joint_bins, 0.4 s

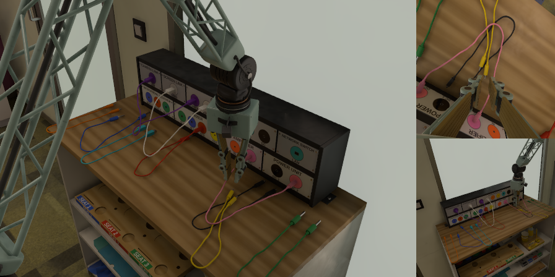R joints 87 29 115 3 33 -23, 80 -688 77, 3 -7 -100, 91 41 0, 18. Torso joints 49. Base. Camera -547 -4 817, 61 -57 -56, -69 -73 0

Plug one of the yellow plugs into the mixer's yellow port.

128 134 129 128 121 128 26 128 128 128 128
